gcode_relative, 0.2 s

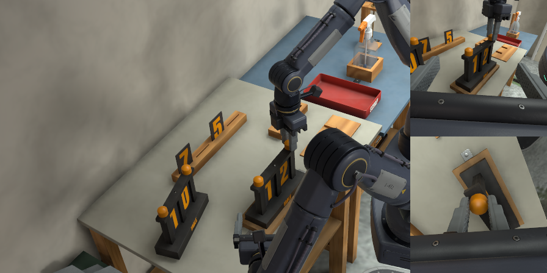R 416 0 169, 0 0 -100, -76 65 0, 25. L 373 334 240, 29 -95 -12, -96 -29 0, 110. Base. Camera 56 1143 1259, 36 -67 -65, -92 -37 -13

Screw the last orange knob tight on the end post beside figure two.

T1 G91 G1 X0.0 Y0.1 Z-1.0 A0.4 B-0.4 C-24.2 S0.3
